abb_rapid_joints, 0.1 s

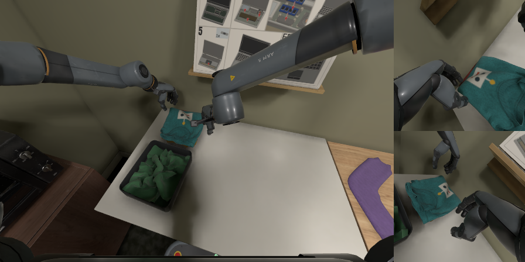R joints 128 48 -128 112 -113 37 -85, 531 -44 156, 8 1 -100, 98 16 8, 37, tips 17 20 123, 26 73 125, 6 74 124, -15 73 121. L joints 107 55 -131 78 -27 21 146, 676 130 151, 1 0 -100, -81 59 -1, 38, tips 17 -19 123, 26 -74 125, 6 -74 125, -15 -74 121. Torso joints 685. Base. Head 0 49. Camera 129 0 587, 66 0 -75, 0 -100 0
T_ROB_R: MoveAbsJ [128.1,47.8,-127.6,112.3,-113.3,36.6,-84.6], vmax, fine, tool0;
T_ROB_R: g_MoveTo 36.8;
T_ROB_R: Set_thumb [16.8,20.1,123.2];
T_ROB_R: Set_index [25.9,73.3,124.6];
T_ROB_R: Set_middle [5.6,73.5,124.3];
T_ROB_R: Set_ring [-14.9,73.4,121.1];
T_ROB_L: MoveAbsJ [106.5,54.9,-130.9,78.5,-27.4,21.0,146.3], vmax, fine, tool0;
T_ROB_L: g_MoveTo 38.3;
T_ROB_L: Set_thumb [16.9,-19.3,123.4];
T_ROB_L: Set_index [26.0,-74.1,124.6];
T_ROB_L: Set_middle [5.6,-74.3,124.7];
T_ROB_L: Set_ring [-15.0,-74.2,121.3];
Set_torso [685.1];
Set_base [0.0,0.0,0.0];
Set_head [0.0,48.7];

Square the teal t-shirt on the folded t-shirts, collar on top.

T_ROB_R: g_MoveTo 37.0;
T_ROB_R: Set_thumb [17.0,20.2,123.2];
T_ROB_R: Set_index [26.2,74.2,124.6];
T_ROB_R: Set_middle [5.6,73.9,124.5];
T_ROB_R: Set_ring [-15.3,73.5,121.2];
T_ROB_L: MoveAbsJ [106.1,50.5,-131.8,74.9,-26.2,20.3,148.9], vmax, fine, tool0;
T_ROB_L: g_MoveTo 38.5;
T_ROB_L: Set_thumb [16.8,-19.5,123.4];
T_ROB_L: Set_index [26.1,-74.4,125.0];
T_ROB_L: Set_middle [5.6,-74.3,125.2];
T_ROB_L: Set_ring [-15.2,-74.3,121.3];
